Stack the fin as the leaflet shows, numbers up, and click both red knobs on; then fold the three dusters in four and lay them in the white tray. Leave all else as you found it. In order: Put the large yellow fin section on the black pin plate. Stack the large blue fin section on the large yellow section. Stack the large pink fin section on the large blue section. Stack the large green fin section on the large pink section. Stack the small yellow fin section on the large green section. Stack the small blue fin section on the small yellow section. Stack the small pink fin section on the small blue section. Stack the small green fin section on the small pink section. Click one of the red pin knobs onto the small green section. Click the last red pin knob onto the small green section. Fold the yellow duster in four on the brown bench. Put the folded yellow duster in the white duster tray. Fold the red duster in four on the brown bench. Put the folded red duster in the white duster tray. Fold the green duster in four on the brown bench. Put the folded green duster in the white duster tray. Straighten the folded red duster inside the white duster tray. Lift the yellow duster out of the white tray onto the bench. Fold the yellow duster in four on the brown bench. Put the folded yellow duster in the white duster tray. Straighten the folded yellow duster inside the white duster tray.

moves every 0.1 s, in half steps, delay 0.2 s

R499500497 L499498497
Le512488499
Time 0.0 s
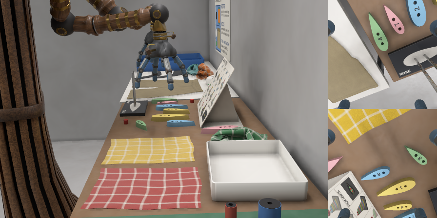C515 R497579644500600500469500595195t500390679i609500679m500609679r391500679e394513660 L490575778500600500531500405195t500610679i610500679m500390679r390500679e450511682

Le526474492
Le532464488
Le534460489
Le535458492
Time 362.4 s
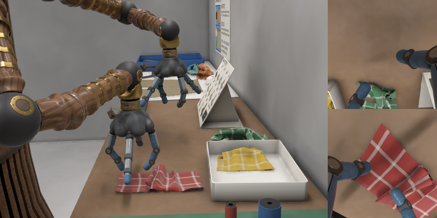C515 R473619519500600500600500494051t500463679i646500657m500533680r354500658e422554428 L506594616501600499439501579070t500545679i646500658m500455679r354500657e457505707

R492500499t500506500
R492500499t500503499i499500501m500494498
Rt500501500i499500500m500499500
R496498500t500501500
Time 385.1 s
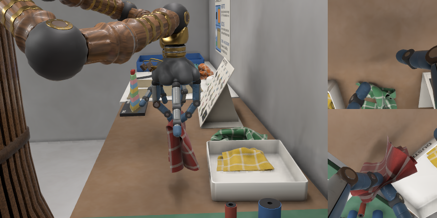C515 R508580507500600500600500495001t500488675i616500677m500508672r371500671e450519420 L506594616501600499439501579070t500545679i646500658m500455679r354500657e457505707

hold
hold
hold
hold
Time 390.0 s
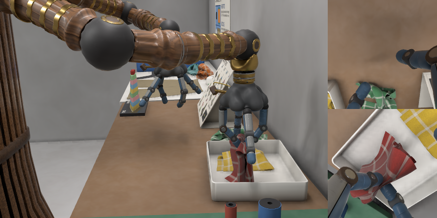C515 R554600503500600500600500495001t500488675i616500677m500508672r371500671e470519441 L506594616501600499439501579070t500545679i646500658m500455679r354500657e457505707

hold
hold
hold
hold
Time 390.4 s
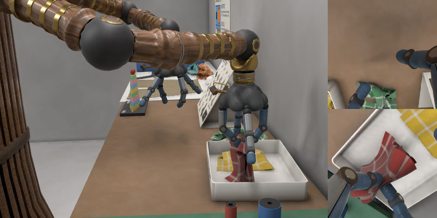C515 R554600503500600500600500495001t500488675i616500677m500508672r371500671e470519441 L506594616501600499439501579070t500545679i646500658m500455679r354500657e457505707

hold
R496496498
R494494500
R490492499
R484490499e500494496
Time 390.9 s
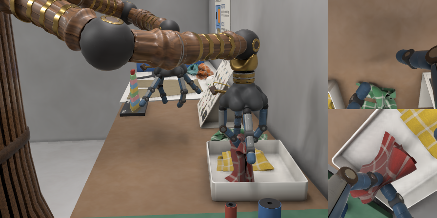C515 R554599503500600500600500495001t500488675i616500677m500508672r371500671e470519441 L506594616501600499439501579070t500545679i646500658m500455679r354500657e457505707

R478490499e498494494
R476488498
R472490500
R470494502
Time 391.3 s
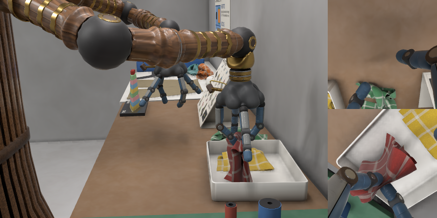C515 R551598503500600500600500495001t500488675i616500677m500508672r371500671e469518438 L506594616501600499439501579070t500545679i646500658m500455679r354500657e457505707

R470498500
R472498500
R476500500
R482502499
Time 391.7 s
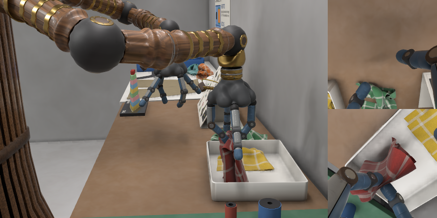C515 R545597503500600500600500495001t500488675i616500677m500508672r371500671e465519435 L506594616501600499439501579070t500545679i646500658m500455679r354500657e457505707

R486500499500500502500
R490500501
R496500500
R500502500
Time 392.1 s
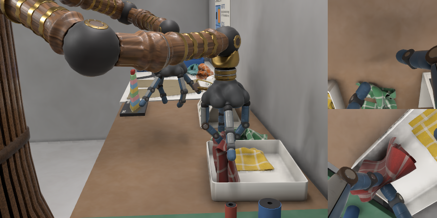C515 R541597503500600500600500495001t500488675i616500677m500508672r371500671e463520433 L506594616501600499439501579070t500545679i646500658m500455679r354500657e457505707

R504504500
R506506498
R510510499e509496509
R512512499
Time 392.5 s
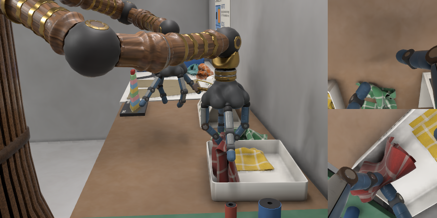C515 R542598504499600500600501496001t500488675i616500677m500508672r371500671e464521434 L506594616501600499439501579070t500545679i646500658m500455679r354500657e457505707

R516512499
R520512497
R522512497
R522514499
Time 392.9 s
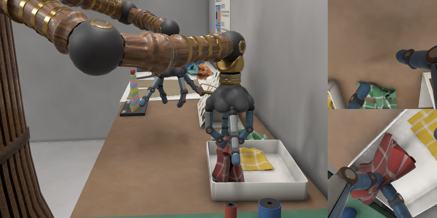C515 R545601503499600500600501495001t500488675i616500677m500508672r371500671e466520436 L506594616501600499439501579070t500545679i646500658m500455679r354500657e457505707

R522514499
R522512499
R520512497
R520512497
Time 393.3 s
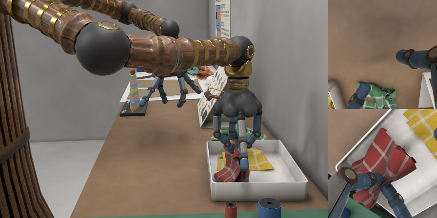C515 R550604503499600500600501496001t500488675i616500677m500508672r371500671e468521440 L506594616501600499439501579070t500545679i646500658m500455679r354500657e457505707

R522512497
R522514497
R520514499e514496523
R518514499e515496521
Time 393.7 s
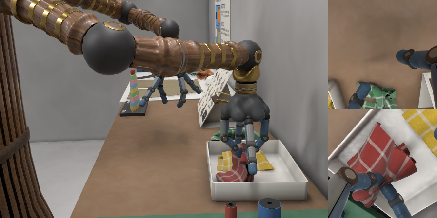C515 R556607503499600500600501496001t500488675i616500677m500508672r371500671e471522444 L506594616501600499439501579070t500545679i646500658m500455679r354500657e457505707

R518516497
R518518499
R518516497
R518516497
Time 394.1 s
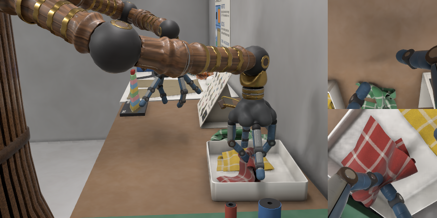C515 R561611503499600500600501495001t500488675i616500677m500508672r371500671e473522448 L506594616501600499439501579070t500545679i646500658m500455679r354500657e457505707

R518518499
R518518499
R518518499
R518516497
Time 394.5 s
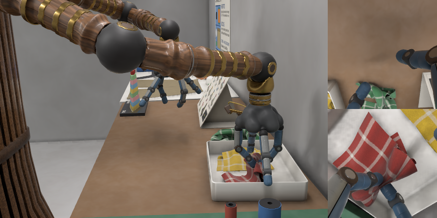C515 R565616502499600500600501495001t500488675i616500677m500508672r371500671e476523453 L506594616501600499439501579070t500545679i646500658m500455679r354500657e457505707

R516516499
R516518497
R518518497
R518516497
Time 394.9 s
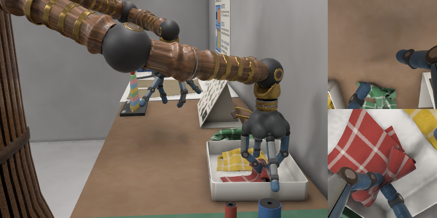C515 R570620502499600500600501495001t500488675i616500677m500508672r371500671e478523459 L506594616501600499439501579070t500545679i646500658m500455679r354500657e457505707

R514514499
R512512499
R510508499
R508506499
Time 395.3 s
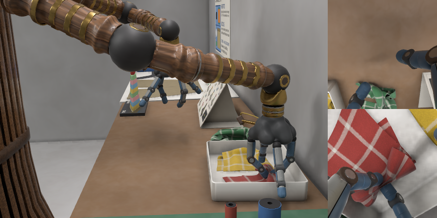C515 R574624502499600500600501495001t500488675i616500677m500508672r371500671e481524466 L506594616501600499439501579070t500545679i646500658m500455679r354500657e457505707

R504504498
R500502498
R498500500500500498500
R498498500
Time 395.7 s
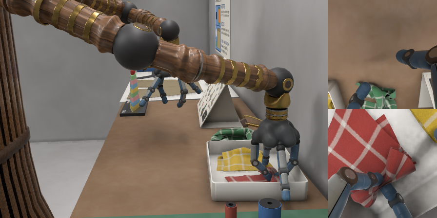C515 R577626502499600500600501495001t500488675i616500677m500508672r371500671e482524470 L506594616501600499439501579070t500545679i646500658m500455679r354500657e457505707

hold
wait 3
R496500498t500510493i505500497m500486491r497500498
Rt500497499i517500491m500503500r490500493
R496500500t500485503i523500486m500518506
